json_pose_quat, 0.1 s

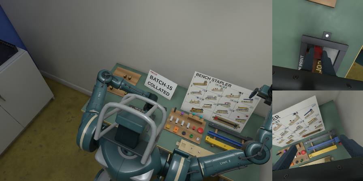R 530 -517 384, 29 -5 -96, -20 -98 -1, 110. L 386 27 56, 0 0 -100, -100 4 0, 19. Base. Camera -215 -130 1203, 54 23 -81, 40 -91 1
{"right": {"position": [0.530, -0.517, 0.384], "rotation": [0.012, 0.984, -0.100, 0.147], "gripper": 0.110}, "left": {"position": [0.386, 0.027, 0.056], "rotation": [0.000, 0.693, -0.721, 0.002], "gripper": 0.019}, "base": [0.000, 0.000, 0.000]}

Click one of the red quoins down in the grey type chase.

{"right": {"position": [0.531, -0.517, 0.384]}, "left": {"position": [0.386, 0.027, 0.052], "gripper": 0.000}}
